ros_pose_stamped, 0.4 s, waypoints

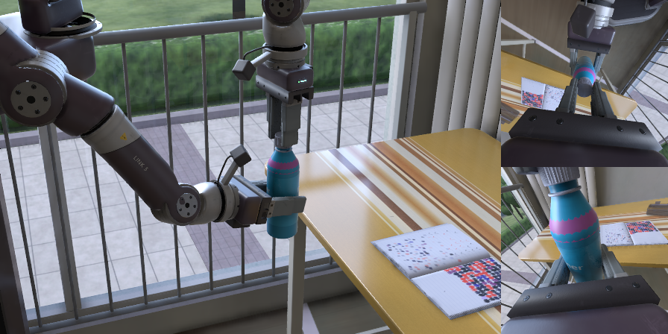R 413 365 129, 26 93 -25, 96 -27 0, 55. L 410 354 251, 0 0 -100, -95 30 0, 28. Camera 1047 -470 720, -58 68 -45, 76 65 0
right_pose: {position: {x: 0.4130, y: 0.3646, z: 0.1287}, orientation: {x: -0.631, y: -0.477, z: -0.487, w: 0.371}}
right_gripper: {position: 0.0548}
left_pose: {position: {x: 0.4101, y: 0.3536, z: 0.2510}, orientation: {x: 0.591, y: -0.807, z: 0.002, w: 0.002}}
left_gripper: {position: 0.0280}

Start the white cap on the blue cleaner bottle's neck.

right_pose: {position: {x: 0.4124, y: 0.3641, z: 0.1289}, orientation: {x: -0.630, y: -0.477, z: -0.489, w: 0.370}}
right_gripper: {position: 0.0459}
left_pose: {position: {x: 0.4114, y: 0.3547, z: 0.2494}, orientation: {x: 0.190, y: -0.982, z: 0.000, w: -0.009}}
left_gripper: {position: 0.0014}
